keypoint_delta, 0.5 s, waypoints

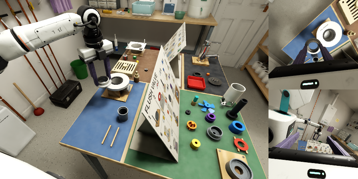R 258 73 32, -84 7 53, 50 -27 82, 128. L -148 365 454, 0 100 -1, 73 1 69, 56. Base. Camera 527, 0 69 73, 100 0 0

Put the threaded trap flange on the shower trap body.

R500501500 L547518583477500506519500498 B500500500
